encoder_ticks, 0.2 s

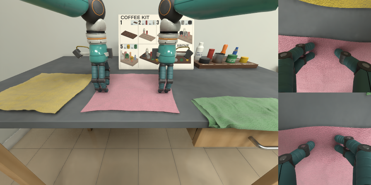R joints 83 28 -70 58 82 -85 -134, 567 -87 867, -1 0 -100, -100 2 1, 41, tips 0 -30 146, 12 29 147, -12 29 147. L joints 90 35 -88 60 -83 76 41, 571 132 868, -2 0 -100, 100 -2 -2, 41, tips 0 30 146, 12 -29 147, -12 -29 147. Torso joints 484. Base. Head 0 32. Camera 197 0 1062, 85 0 -52, 0 -100 0
2996,2368,1254,2704,2976,1080,529,41,0,-30,146,12,29,147,-12,29,147,3074,2449,1052,2734,1104,2912,2520,41,0,30,146,12,-29,147,-12,-29,147,484,0,0,2048,2049,2407

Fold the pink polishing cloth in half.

2997,2368,1254,2702,2977,1080,528,39,0,-27,146,12,26,147,-12,26,147,3074,2448,1052,2732,1104,2912,2518,39,0,27,146,12,-26,146,-12,-26,147,483,0,0,2048,2049,2407
